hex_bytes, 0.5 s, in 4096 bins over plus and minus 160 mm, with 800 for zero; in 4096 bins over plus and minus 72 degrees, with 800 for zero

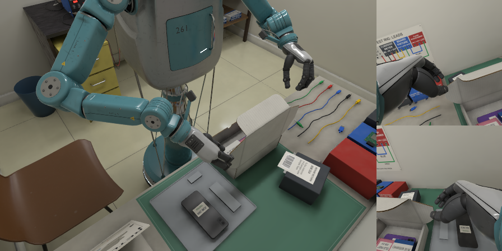R 102 556 415, 63 71 32, 45 0 -89, 22, tips 15 28 124, 21 65 125, 4 65 126. L 344 499 648, -13 84 -53, -67 32 67, 22, tips 15 -29 125, 21 -65 125, 4 -65 126. Base. Camera 749, 0 73 68, 100 0 0

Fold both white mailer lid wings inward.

800800800800800800C4180080080080080080080080080056B75AA176E399C66AC52800800800800800800800800800800800800
